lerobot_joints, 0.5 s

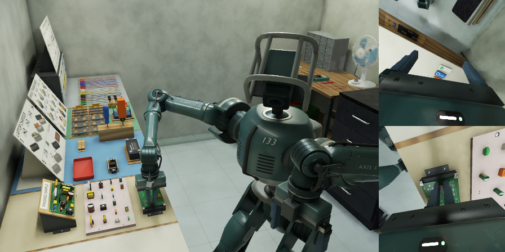R joints 104 60 -122 118 -93 69 -16, 387 -264 27, 0 1 -100, 96 -29 0, 11. L joints -4 121 25 108 125 -97 28, 350 366 317, 0 0 -100, 0 100 0, 110. Torso joints 351. Base. Camera 869 710 865, -51 -75 -43, -83 56 0
{"right_j1.pos": 103.7, "right_j2.pos": 60.2, "right_j3.pos": -121.8, "right_j4.pos": 118.4, "right_j5.pos": -93.5, "right_j6.pos": 68.9, "right_j7.pos": -16.0, "right_grip.pos": 10, "left_j1.pos": -4.3, "left_j2.pos": 120.7, "left_j3.pos": 24.9, "left_j4.pos": 107.7, "left_j5.pos": 125.4, "left_j6.pos": -97.0, "left_j7.pos": 28.1, "left_grip.pos": 100, "t1.pos": 351.3, "forward.pos": 0.0, "left.pos": 0.0, "turn_left.pos": 0.0}

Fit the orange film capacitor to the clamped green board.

{"right_j1.pos": 105.7, "right_j2.pos": 60.0, "right_j3.pos": -119.6, "right_j4.pos": 115.6, "right_j5.pos": -89.7, "right_j6.pos": 71.8, "right_j7.pos": -19.4, "right_grip.pos": 10, "left_j1.pos": -4.4, "left_j2.pos": 120.8, "left_j3.pos": 24.9, "left_j4.pos": 107.7, "left_j5.pos": 125.4, "left_j6.pos": -97.0, "left_j7.pos": 28.1, "left_grip.pos": 100, "t1.pos": 351.3, "forward.pos": 0.2, "left.pos": 0.0, "turn_left.pos": 0.0}
